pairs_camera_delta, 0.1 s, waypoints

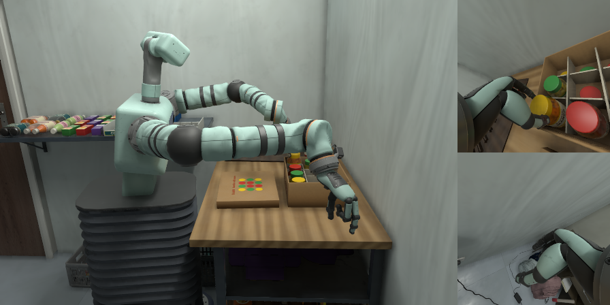R 251 154 802, 4 95 31, 40 27 -88, 38, tips 12 5 104, 13 73 105, 5 37 62. L 247 1 1362, 5 95 31, -77 24 -60, 25, tips 14 -13 104, 13 -63 105, 5 -37 53. Base. Camera 546, -4 -95 -31

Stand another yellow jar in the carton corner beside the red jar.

R: position x=+0 y=-1 z=+0 rotation rx=+0.1 ry=-0.8 rz=-0.4 grip=+1 thumb thumb_x=+0 thumb_y=+0 thumb_z=+0 index index_x=+0 index_y=-1 index_z=+0 middle middle_x=+0 middle_y=+0 middle_z=+0 | L: position x=+0 y=+12 z=+4 rotation rx=-0.1 ry=+0.1 rz=+0.0 grip=-15 thumb thumb_x=+1 thumb_y=-20 thumb_z=-4 index index_x=+1 index_y=+19 index_z=-5 middle middle_x=+0 middle_y=+1 middle_z=+1 | base forward=+0 left=+0 turn_left=+0.0
